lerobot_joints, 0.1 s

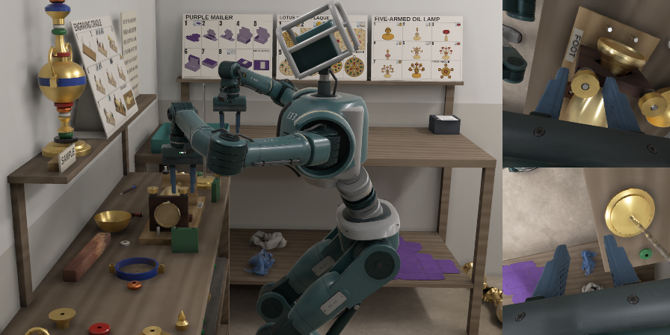R joints 102 77 -75 126 -71 110 -38, 320 -321 954, -1 -1 -100, 100 0 -1, 40. L joints 95 45 -83 111 -83 99 -16, 419 170 895, 0 0 -100, 99 13 0, 40. Torso joints 256. Base. Camera 180 1933 1420, 3 -97 -25, -100 -3 1
{"right_j1.pos": 101.9, "right_j2.pos": 77.5, "right_j3.pos": -74.8, "right_j4.pos": 125.6, "right_j5.pos": -71.5, "right_j6.pos": 110.4, "right_j7.pos": -38.2, "right_grip.pos": 36, "left_j1.pos": 95.3, "left_j2.pos": 44.9, "left_j3.pos": -83.2, "left_j4.pos": 110.6, "left_j5.pos": -82.7, "left_j6.pos": 98.6, "left_j7.pos": -16.1, "left_grip.pos": 36, "t1.pos": 256.5, "forward.pos": 0.0, "left.pos": 0.0, "turn_left.pos": 0.0}

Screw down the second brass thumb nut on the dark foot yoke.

{"right_j1.pos": 101.9, "right_j2.pos": 77.4, "right_j3.pos": -74.8, "right_j4.pos": 125.5, "right_j5.pos": -71.4, "right_j6.pos": 110.4, "right_j7.pos": -38.2, "right_grip.pos": 36, "left_j1.pos": 96.5, "left_j2.pos": 45.0, "left_j3.pos": -84.6, "left_j4.pos": 110.6, "left_j5.pos": -82.1, "left_j6.pos": 97.8, "left_j7.pos": 13.2, "left_grip.pos": 36, "t1.pos": 256.1, "forward.pos": 0.0, "left.pos": -0.2, "turn_left.pos": 0.0}
